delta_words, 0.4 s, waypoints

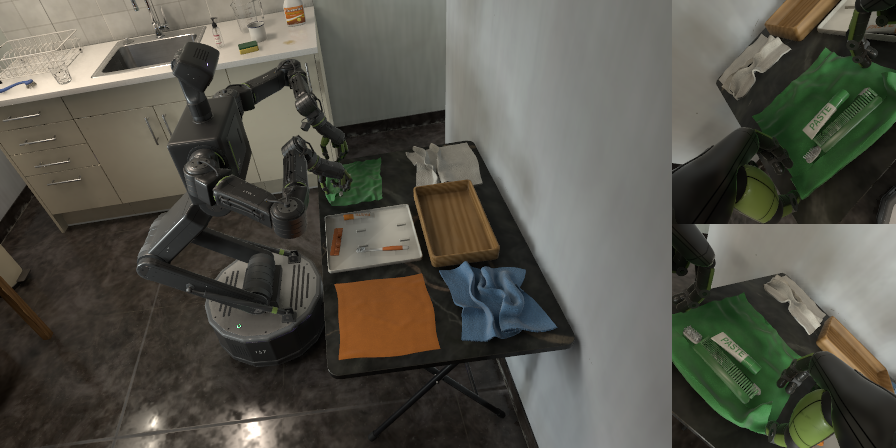R -144 973 1270, 0 100 0, 98 0 20, 42, tips 15 18 125, 24 75 125, 6 76 125, -9 40 66, -21 39 59. L -156 986 1480, -18 98 1, -97 -18 17, 27, tips 15 -26 124, 24 -68 125, 7 -68 125, -10 -40 66, -22 -39 60. Base. Camera 1029, -10 66 74, 99 15 0

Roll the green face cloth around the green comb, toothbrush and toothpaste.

R down 26 away 1 ccw 1 close 1t500499500i500499500m500501500r500500500l500500500 L down 20 tipright 1 open 1t500500500i500500500m500500500r500500500l500500500 B500500500
